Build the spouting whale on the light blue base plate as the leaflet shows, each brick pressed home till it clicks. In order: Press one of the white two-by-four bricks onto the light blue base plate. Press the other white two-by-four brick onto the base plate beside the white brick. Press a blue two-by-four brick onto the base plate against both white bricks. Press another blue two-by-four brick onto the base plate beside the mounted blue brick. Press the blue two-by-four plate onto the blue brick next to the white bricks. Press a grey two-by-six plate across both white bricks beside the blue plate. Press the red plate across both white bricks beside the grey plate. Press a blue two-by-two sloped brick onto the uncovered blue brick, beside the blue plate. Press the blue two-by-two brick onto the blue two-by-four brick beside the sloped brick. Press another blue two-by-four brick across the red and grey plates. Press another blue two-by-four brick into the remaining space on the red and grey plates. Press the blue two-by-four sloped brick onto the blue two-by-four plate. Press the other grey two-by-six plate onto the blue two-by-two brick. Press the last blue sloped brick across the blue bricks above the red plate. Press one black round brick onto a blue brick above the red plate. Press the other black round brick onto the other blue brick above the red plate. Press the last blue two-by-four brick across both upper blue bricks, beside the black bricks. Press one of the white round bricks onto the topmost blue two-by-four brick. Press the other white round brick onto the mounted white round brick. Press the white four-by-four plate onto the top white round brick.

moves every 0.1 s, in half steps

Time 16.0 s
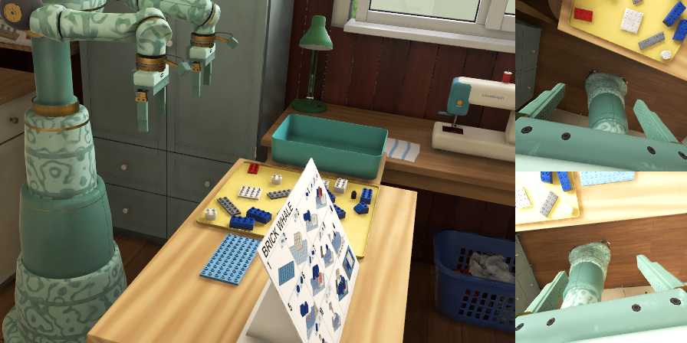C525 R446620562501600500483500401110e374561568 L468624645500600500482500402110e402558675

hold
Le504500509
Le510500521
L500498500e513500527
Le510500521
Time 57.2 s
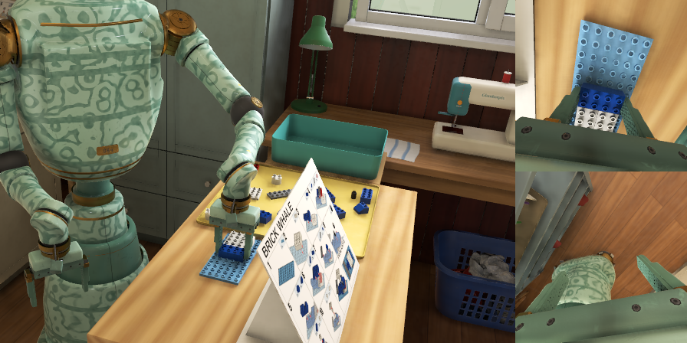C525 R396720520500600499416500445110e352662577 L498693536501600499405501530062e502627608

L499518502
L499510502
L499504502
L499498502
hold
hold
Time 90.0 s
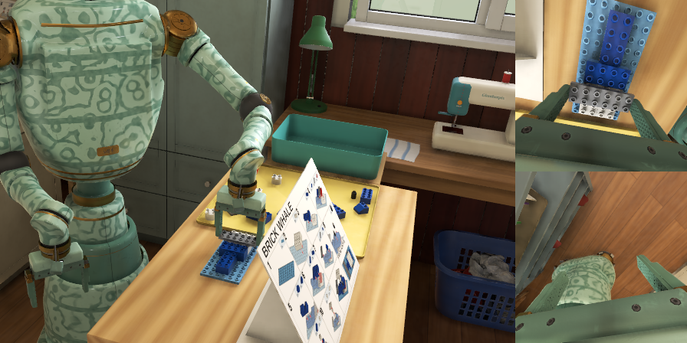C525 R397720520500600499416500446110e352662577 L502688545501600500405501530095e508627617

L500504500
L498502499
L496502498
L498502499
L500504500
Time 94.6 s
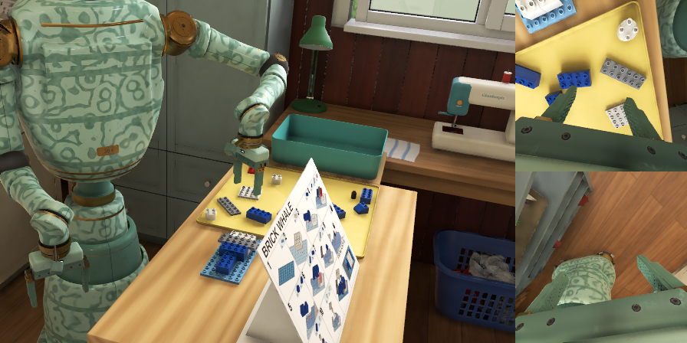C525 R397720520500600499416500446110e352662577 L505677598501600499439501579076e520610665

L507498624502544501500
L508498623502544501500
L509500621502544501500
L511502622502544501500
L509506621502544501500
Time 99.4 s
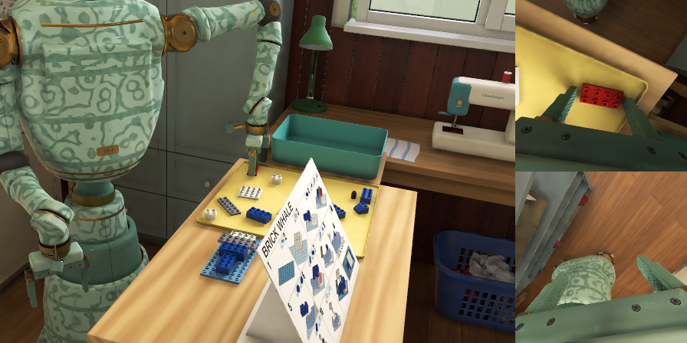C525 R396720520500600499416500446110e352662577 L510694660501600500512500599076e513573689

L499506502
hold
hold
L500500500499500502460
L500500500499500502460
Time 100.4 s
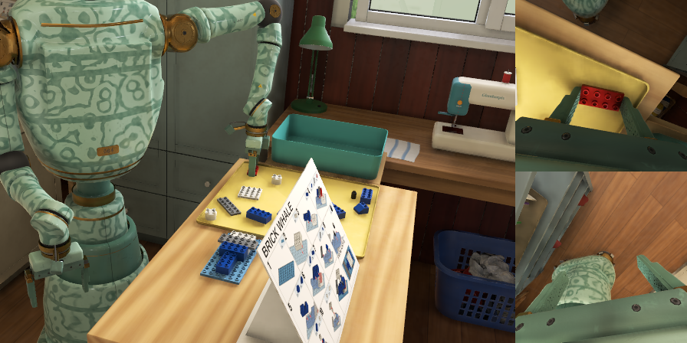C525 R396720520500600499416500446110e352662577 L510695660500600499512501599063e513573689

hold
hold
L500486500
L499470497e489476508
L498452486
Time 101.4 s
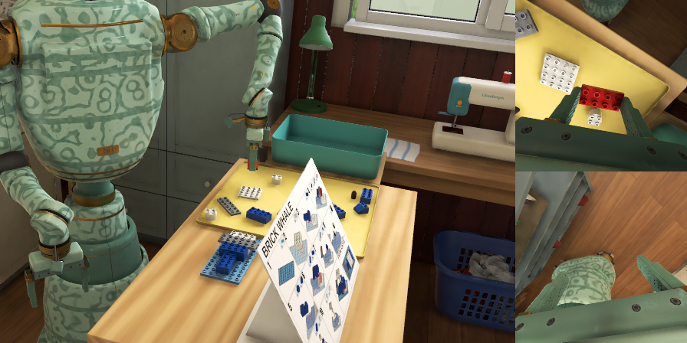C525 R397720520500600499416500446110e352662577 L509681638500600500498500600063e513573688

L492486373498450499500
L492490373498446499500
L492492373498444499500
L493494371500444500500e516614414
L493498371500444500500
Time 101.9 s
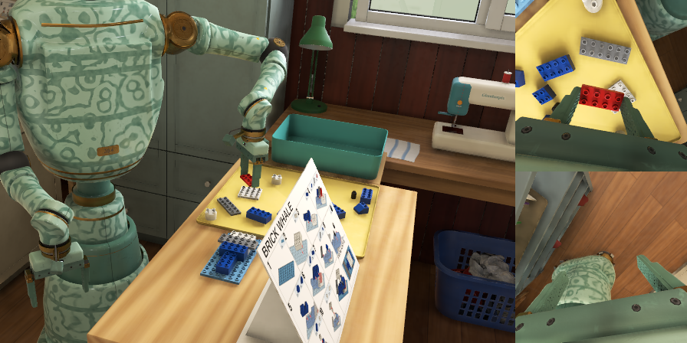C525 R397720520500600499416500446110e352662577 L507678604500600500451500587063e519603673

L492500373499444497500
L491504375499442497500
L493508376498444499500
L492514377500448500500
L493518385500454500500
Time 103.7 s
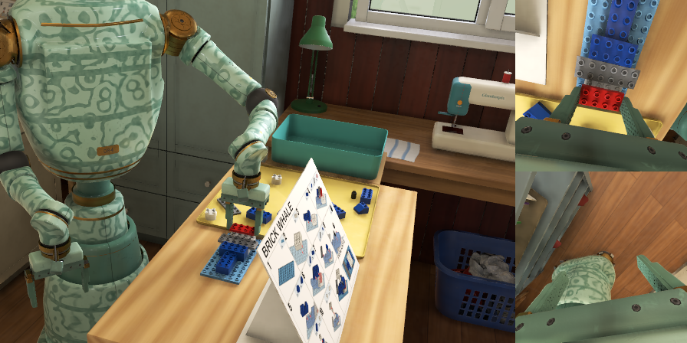C525 R397720520500600499416500446110e351662577 L504686553501600499405502530063e512626625

L498506499501500503500
L497512496
L497512496
L498508499
hold
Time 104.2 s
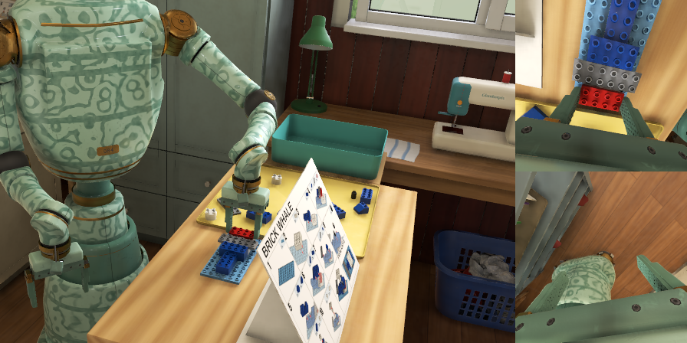C525 R397720520500600499416500446110e351662577 L504688552500600500405500530063e511627624

L499500497
L499502497
L500504500
hold
hold
L499510502
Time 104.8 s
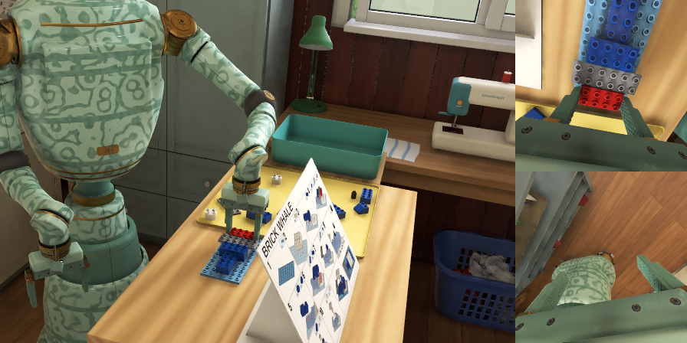C525 R396720520500600499416500446110e351662577 L504689552500600500405500530063e511627624

L499518502
L499524502
L499530502
L499526502
L499524502
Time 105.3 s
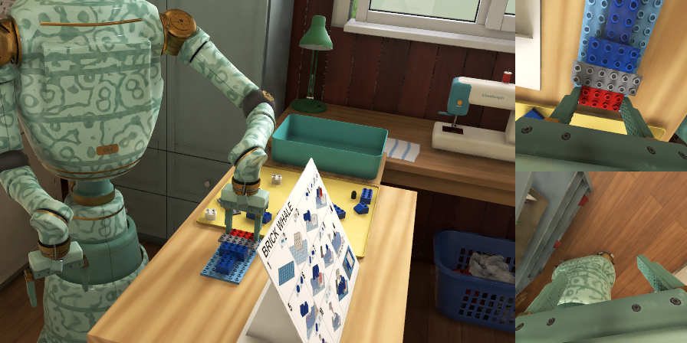C525 R396720520500600499416500445110e351662577 L504690552501600499405501530063e510627624

L499516502
L499508502
L499502502
L499496502
hold
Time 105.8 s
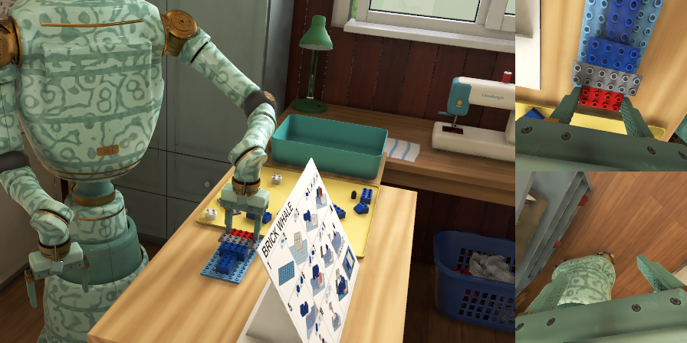C525 R397720520500600499416500446110e351662577 L504689552500600500405500530063e511627624

L500496500
hold
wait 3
L500500500
L500502500499500502510
hold
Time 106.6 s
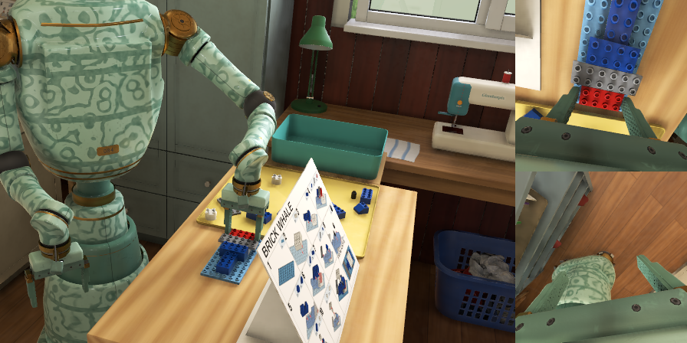C525 R397720520500600499416500446110e351662577 L504689552500600500405500530073e510627624

L499500502
hold
hold
L500494500
L499486502
L499476506
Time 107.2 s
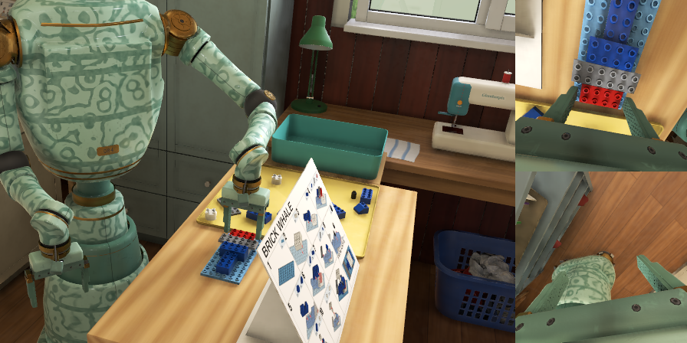C525 R397720520500600499416500446110e351662577 L504688552500600500405500530073e511627624

L500470513500498500500
L500472531500488500500
L503478548501478498472
L505484556501466498500
L507488557500454500500
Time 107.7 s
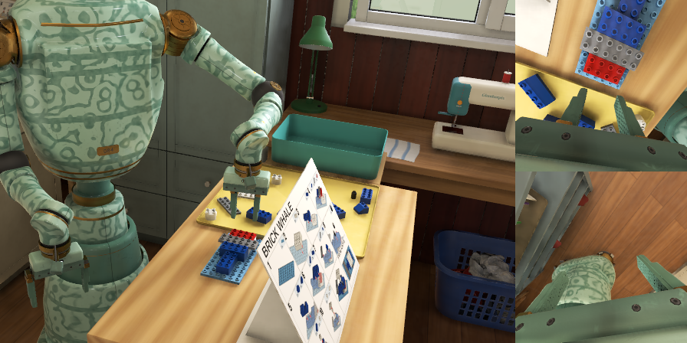C525 R397720520500600499416500446110e351662577 L504681563501600499401501510045e516623633

L509492558502446501500
L513492555502440501500
L517494555502438501500
L522494555500438500500
L525494553500438500500
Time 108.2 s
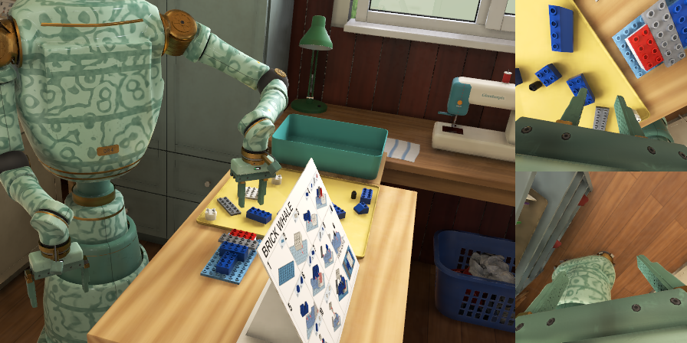C525 R397720520500600499416500446110e351662577 L509680578501600500411500455045e520617648

L528496552502438501500
L532498547502438501500
L536498545500438500500
L539500542500438500500
L544500538500440500500
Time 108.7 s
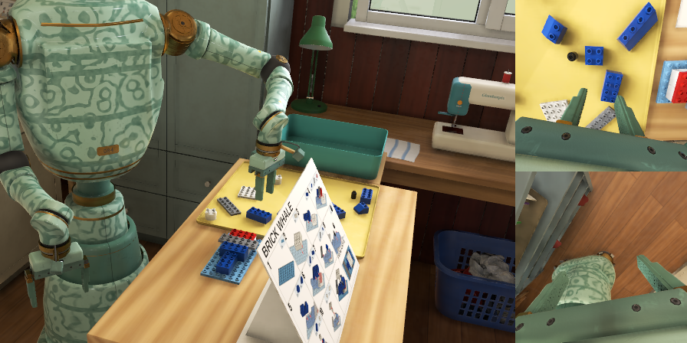C525 R397720520500600499416500446110e351662577 L519680590500600500450500413045e521610660

L548500533500440500500
L550502529500438500500
L552504526500438500500
L553504524500438500500
L553506520500438500500
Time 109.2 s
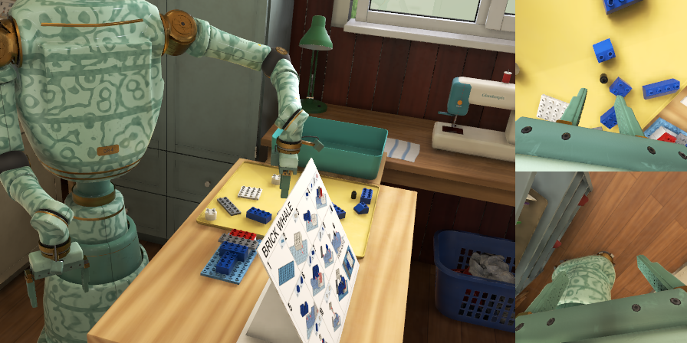C525 R397720520500600499416500446110e351662577 L533681598500600500507500400045e521605666

L555508516500440500500
L555510512500444500500
L551512510500450500500
L539514506501460498500
L530514504501470498500
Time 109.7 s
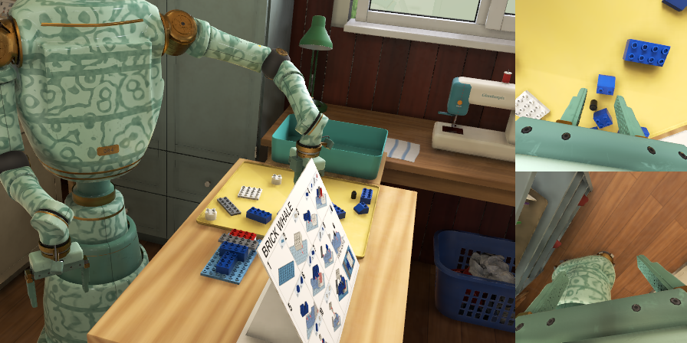C525 R397720520500600499416500446110e351662577 L545684600499600500551501414045e521606665

L517512502500482500500
L506508501498492499500
L502504501
L500500500501498498500
hold
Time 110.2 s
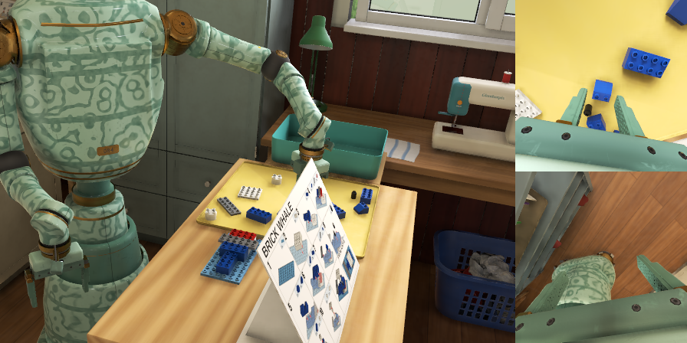C525 R397720520500600499416500446110e351662577 L547686600500600500557500418045e521607664

L498500499500500500500
hold
L501512498500502500500
L500524496
L499532497500502500500
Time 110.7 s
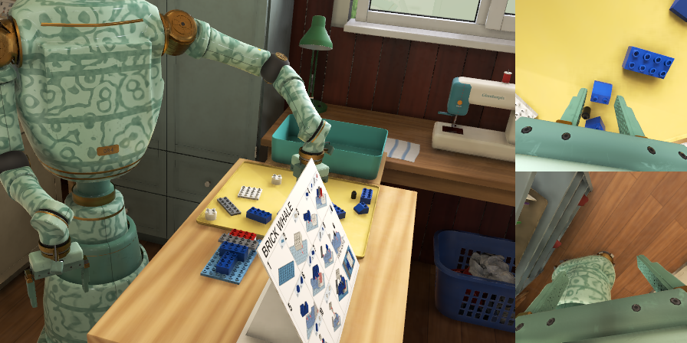C525 R397720520500600499416500446110e351662577 L547689600500600500556500417045e521609663

L500534500
L499526502
L500514500
L500506500
hold
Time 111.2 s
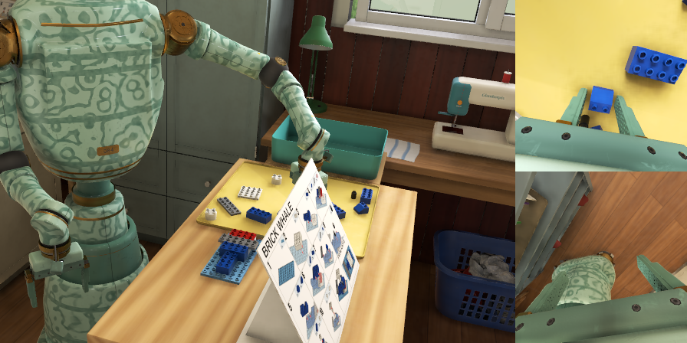C525 R397720520500600499416500446110e351662577 L547694600500600500556500417045e520612661

hold
L500498500500500500460
L500498500500500500460
L500498500500500500464
hold
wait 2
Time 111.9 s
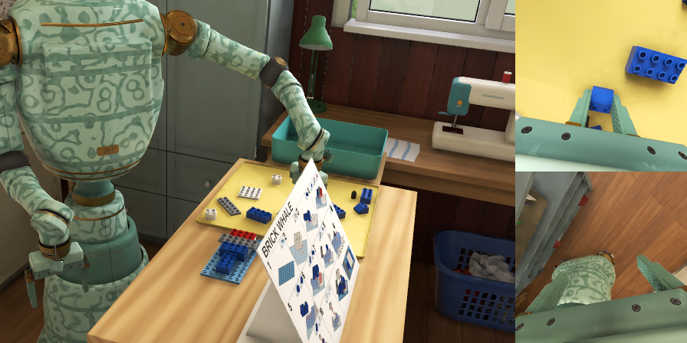C525 R397720520500600499416500446110e351662577 L547694600500600500555500417031e520612661

L500490500
L497478501
L496464500
L490454497500502500500
L469454487500510500500
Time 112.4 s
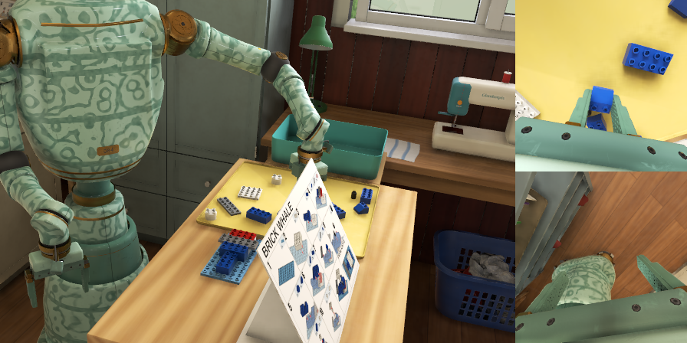C525 R397720520500600499416500446110e351662577 L546686599500600500554500416031e521608663

L445462477500524500500
L430470470500538500500
L428476466499550502500
L428484460501560503500
L430488456502566501500
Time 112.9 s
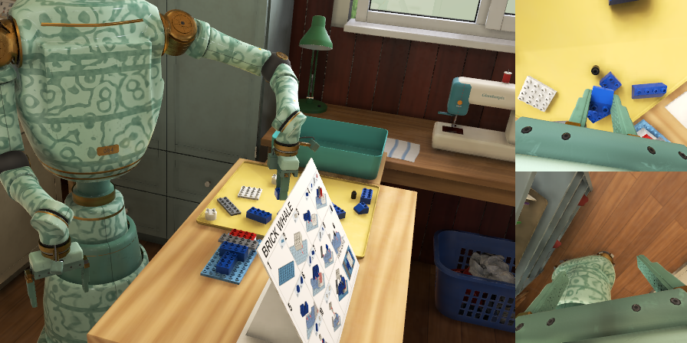C525 R397720520500600499416500446110e351662577 L527679590500600500513500401031e521608661

L431488450500568500500
L435490447500568500500
L439492443500568500500
L443494440499568502500
L447496436499568502500
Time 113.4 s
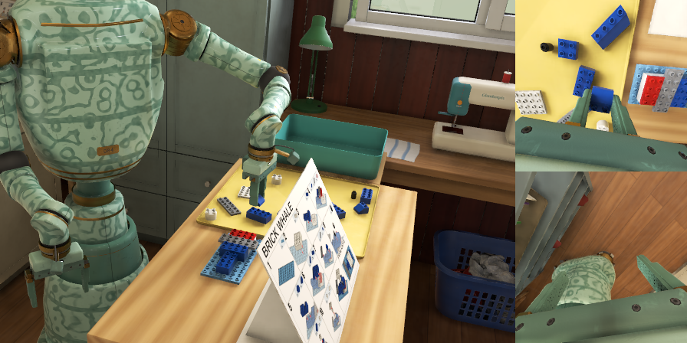C525 R397720520500600499416500446110e351662577 L511677574500600500451500413031e520615648

L451496433498568499500
L455498428498568499500
L461500425498568499500e476528423
L467502423500568500500e471526423
L470504420498568499500
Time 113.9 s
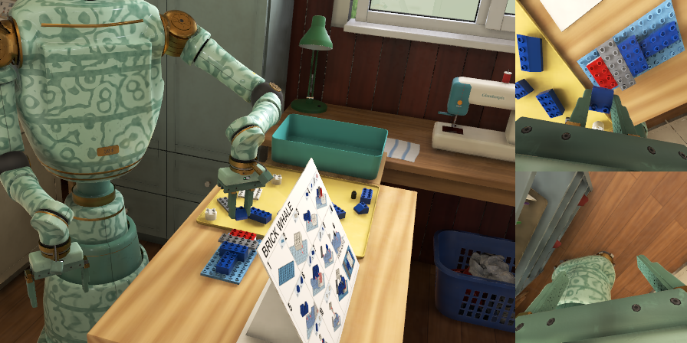C525 R397720520500600499416500446110e352663577 L500677554500600500408500460031e515622627

L477506421498568499500
L481508421498568499500
L486512421498564499500
L490516426498556499500
L495520439498544499500
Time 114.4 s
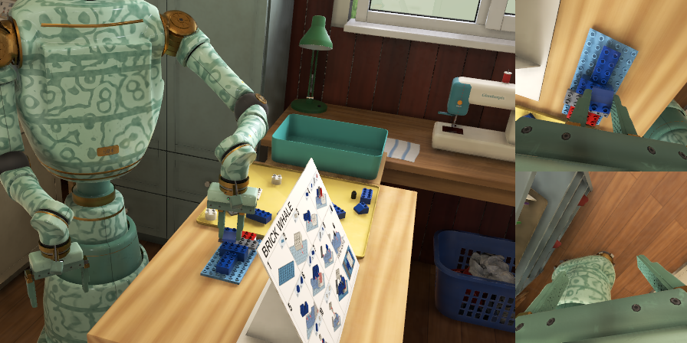C525 R397720520500600499416500446110e352663577 L496681533500600500401500517031e504624607

L497522456498534499500
L501518476496522498500
L501514489498510499500
L501508498
hold
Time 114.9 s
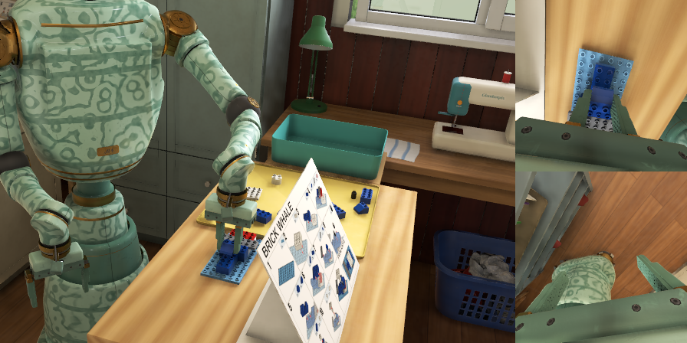C525 R397720520500600499416500446110e352663577 L496685528500600500405500531031e499625601

hold
L504508502
L505514503498500499500
L504512502
L502506501
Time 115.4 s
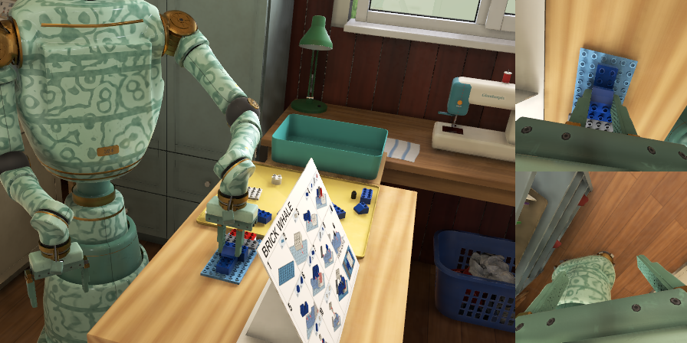C525 R397720520500600499416500446110e352663577 L497687529501600499405501531031e499626602

L501504503
L500502504
L500502504
L501504503
hold
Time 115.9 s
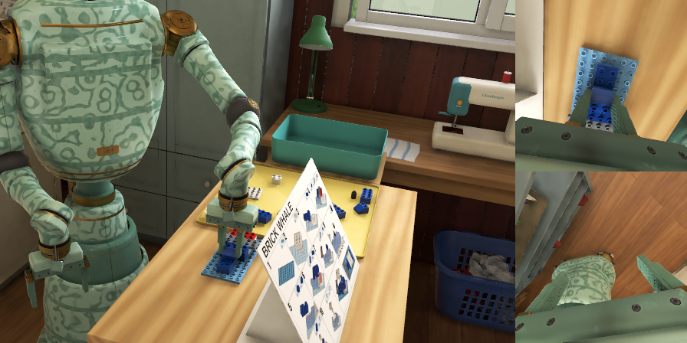C525 R396720520500600499416500446110e352663577 L497688529501600499405501531031e499626602

hold
L500508500
L500516500
L500522500
L500526500
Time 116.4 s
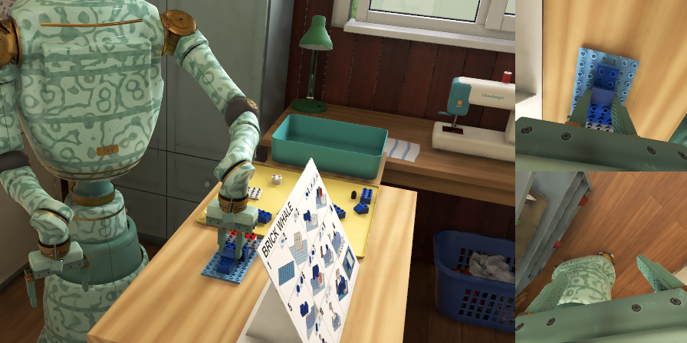C525 R396720520500600499416500445110e352662577 L497689529501600499405501531031e498626602

hold
hold
L499516502500500500500
L499506502
L499500502
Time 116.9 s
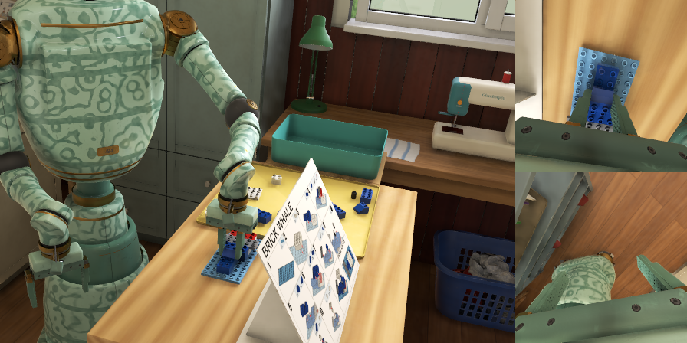C525 R396720520500600499416500446110e352663577 L497689529501600500405501531031e498626602

L500496500
hold
hold
L497496501
hold
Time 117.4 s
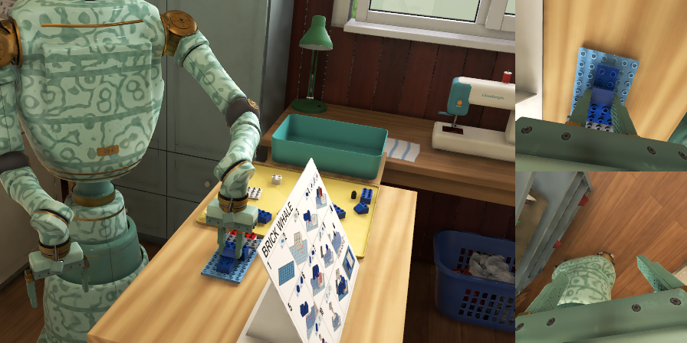C525 R397720520500600499416500446110e352663577 L497688529501600499405501531031e499626602

hold
L500500500
L500502500500500500510
hold
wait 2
L500498500
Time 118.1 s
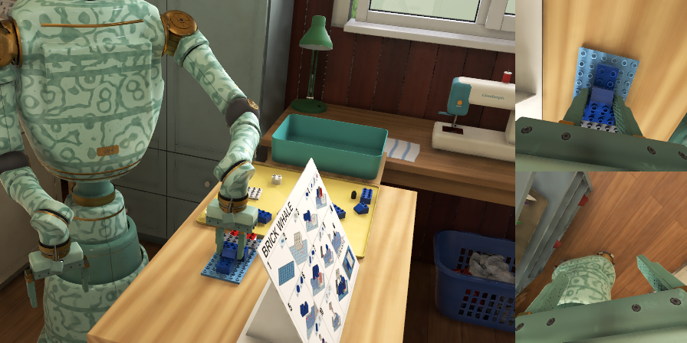C525 R397720520500600499416500446110e352663577 L497689529501600499405501531041e499626602

L500486500
L500472504
L497460519
L496454540
L496462574
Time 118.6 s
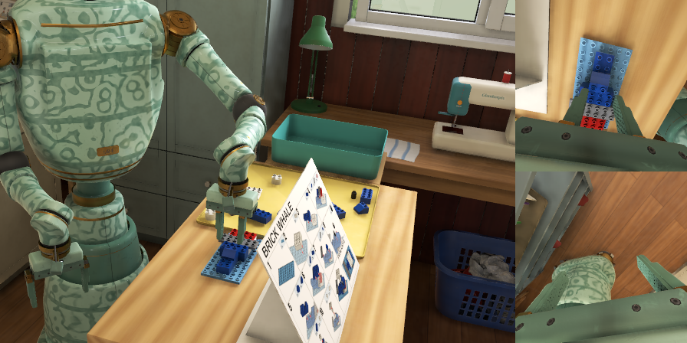C525 R396720520500600499416500446110e352663577 L496681533501600499405501531041e503625606

L497474604502502501504
L507484620
L521492620502504501500
L537498614502504501500
L554502607502504501500
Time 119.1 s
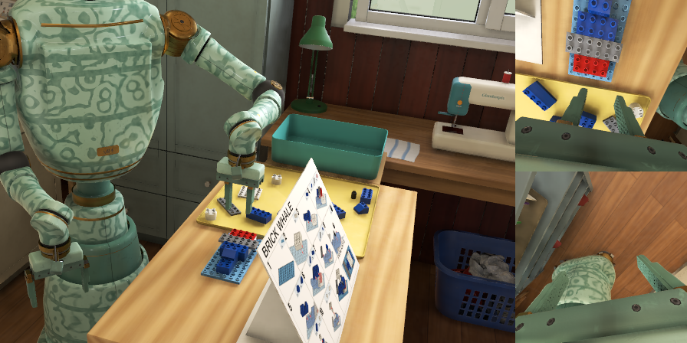C525 R397720520500600499416500446110e352663577 L502677565501600499406502534045e516622634

L572506598502504501500
L584510587501504503500
L590514570501504503500
L593520555502504501500
L582524541503504499500
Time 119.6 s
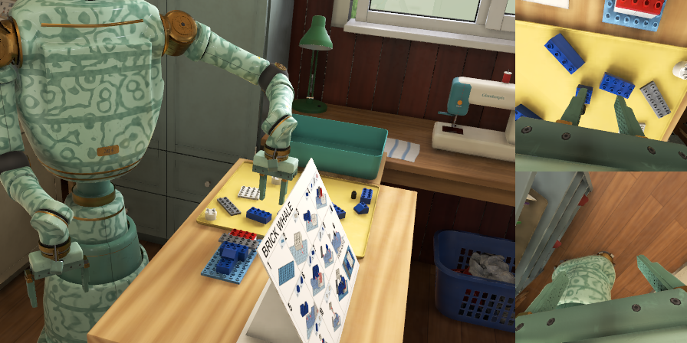C525 R397720520500600499416500446110e352663577 L525681585500600500407500537045e520615656

L563526527
L536522513500502500500
L515516505
L504510502
hold
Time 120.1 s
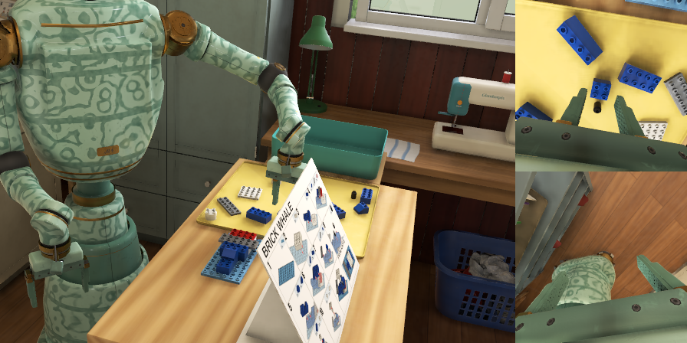C525 R397720520500600499416500446110e352663577 L532686588499600500408499539045e519615658

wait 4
L498498499
hold
hold
hold
L503512499499500497500
L503524499499498497500
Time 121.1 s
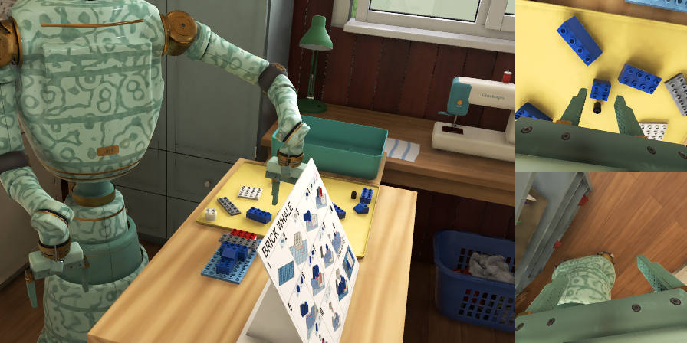C525 R397720520500600499416500446110e352663577 L532686587500600500408500539045e519616657

L501532498
L500532500
L500524500
L500514500
L500506500
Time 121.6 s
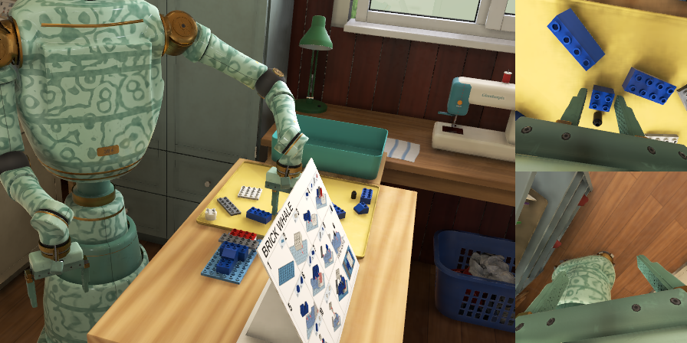C525 R397720520500600499416500446110e352663577 L532694587500600500407501538045e518619656

hold
hold
L500498500500500500460
L500498500500500500460
L500498500500500500464
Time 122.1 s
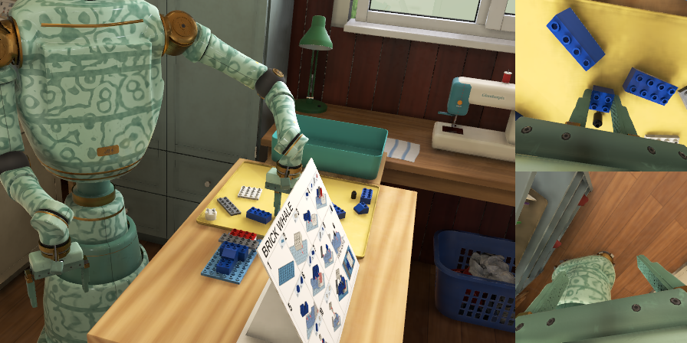C525 R397720520500600499416500446110e352663577 L532694587500600500407501538031e518619656

hold
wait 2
L499486502
L497472501
L488454496
L474444489
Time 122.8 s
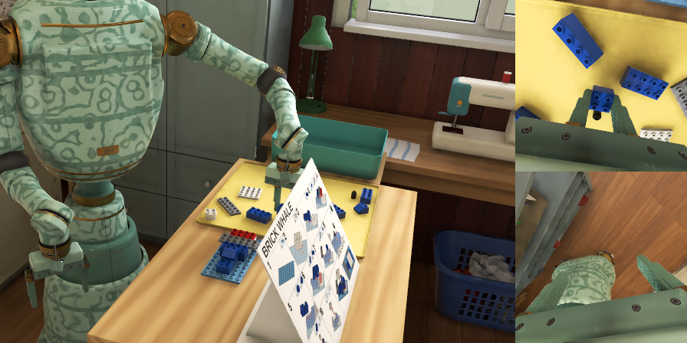C525 R397720520500600499416500446110e352663577 L531688587501600499407501538031e519617657

L446448473
L419458457
L406468442500498500500e495522448
L410476435500496500500e489528432
L417482425e486528417
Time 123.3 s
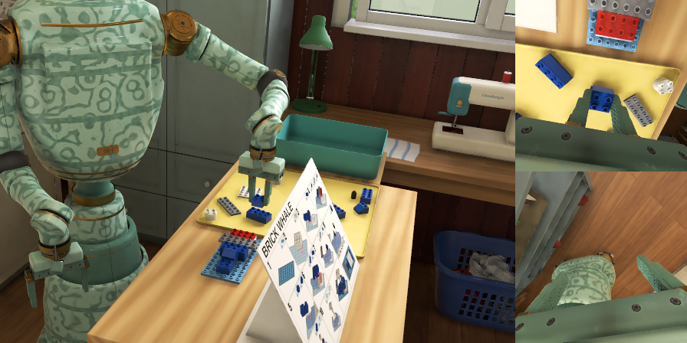C525 R396720520500600499416500446110e352662577 L511678574501600499407501536031e519619647

L424486415500496500500
L435492407500496500500
L447494400500496500500
L460498393499496502500
L472502390498496499500
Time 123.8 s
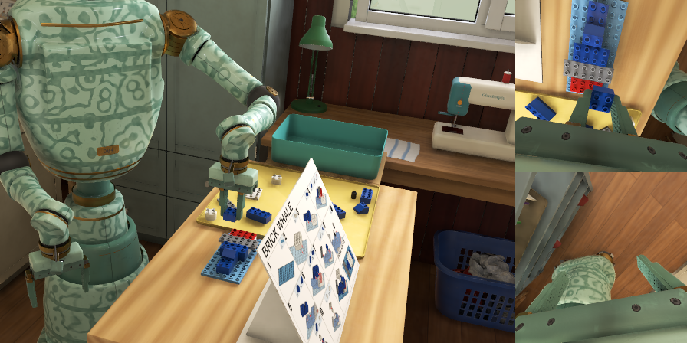C525 R397720520500600499416500446110e352662577 L495675549501600500406501533031e511623619

L486508390498496499500
L495512394
L502518411
L505522436496498498500
L507520463
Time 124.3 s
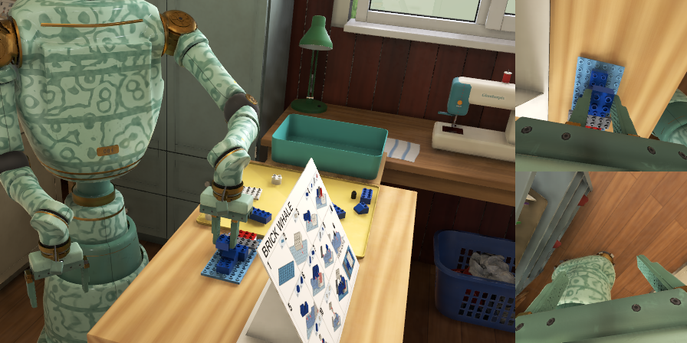C525 R396720520500600499416500446110e351662577 L494679523501600501405501531031e497621596

L505516485
L504510496
hold
hold
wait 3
L502500501
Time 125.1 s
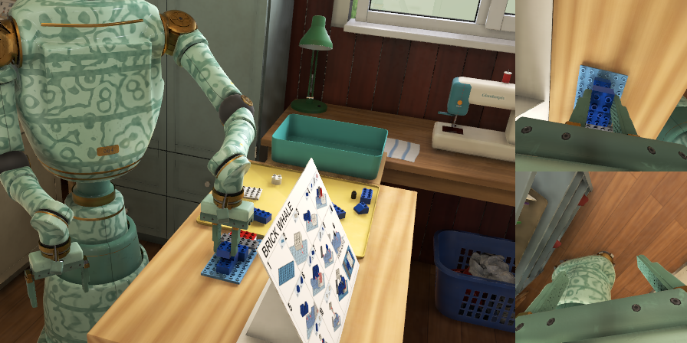C525 R397720520500600499416500446110e352662577 L494682521502600499405502530031e495622594

hold
hold
hold
L499512502502500501500
L499524502501498503500
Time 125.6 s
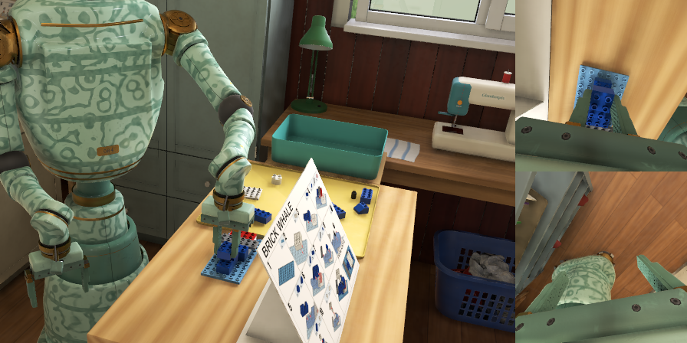C525 R397720520500600499416500446110e352662577 L494684521501600500405501530031e494622594

L499524502
L501516503500500500500
L499512502
L499508502
L500506500
